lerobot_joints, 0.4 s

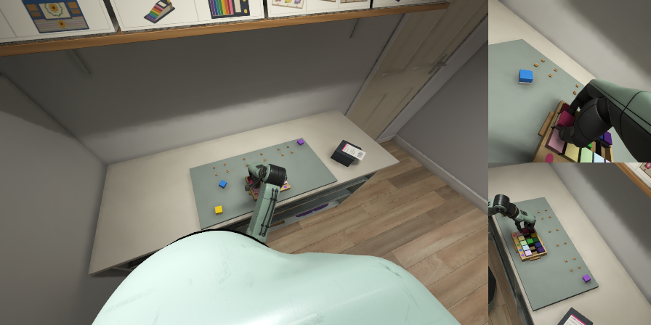R joints 48 5 122 22 -96 -30, 452 -277 72, 0 0 -100, 99 -16 0, 17, tips 20 31 149, 21 80 150, 8 54 76, -13 52 67. Torso joints 615. Base. Camera 96 -35 787, 54 -28 -79, -46 -89 0
{"j1.pos": 48.0, "j2.pos": 5.1, "j3.pos": 121.7, "j4.pos": 22.0, "j5.pos": -95.8, "j6.pos": -30.4, "grip.pos": 15, "thumb_x.pos": 20.1, "thumb_y.pos": 30.7, "thumb_z.pos": 148.7, "index_x.pos": 20.8, "index_y.pos": 80.0, "index_z.pos": 150.2, "middle_x.pos": 8.0, "middle_y.pos": 54.2, "middle_z.pos": 76.0, "ring_x.pos": -13.4, "ring_y.pos": 51.5, "ring_z.pos": 67.4, "t1.pos": 614.6, "forward.pos": 0.0, "left.pos": 0.0, "turn_left.pos": 0.0}

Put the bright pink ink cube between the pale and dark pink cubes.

{"j1.pos": 47.8, "j2.pos": 5.2, "j3.pos": 122.3, "j4.pos": 22.0, "j5.pos": -96.3, "j6.pos": -29.9, "grip.pos": 21, "thumb_x.pos": 19.1, "thumb_y.pos": 25.4, "thumb_z.pos": 148.7, "index_x.pos": 19.6, "index_y.pos": 85.3, "index_z.pos": 150.2, "middle_x.pos": 8.1, "middle_y.pos": 53.2, "middle_z.pos": 80.0, "ring_x.pos": -13.5, "ring_y.pos": 50.0, "ring_z.pos": 71.4, "t1.pos": 614.6, "forward.pos": -0.1, "left.pos": 0.0, "turn_left.pos": 0.0}
